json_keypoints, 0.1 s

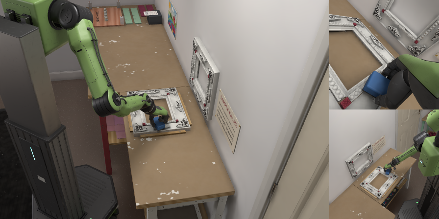R 291 -417 52, 0 0 -100, 86 -50 0, 38, tips 15 20 124, 24 73 125, 6 73 126, -11 43 56. Base. Camera -794 -984 1171, 69 34 -64, 47 -88 3
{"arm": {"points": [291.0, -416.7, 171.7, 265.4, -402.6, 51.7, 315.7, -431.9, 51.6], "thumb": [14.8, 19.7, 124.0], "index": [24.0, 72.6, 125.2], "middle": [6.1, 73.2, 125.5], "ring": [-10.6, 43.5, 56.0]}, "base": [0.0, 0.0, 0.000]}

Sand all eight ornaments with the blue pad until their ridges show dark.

{"arm": {"points": [304.6, -435.4, 169.6, 286.5, -423.1, 49.7, 321.7, -448.5, 49.6], "thumb": [20.1, 66.6, 104.1], "index": [21.1, 46.6, 116.3], "middle": [5.2, 50.0, 116.2]}}
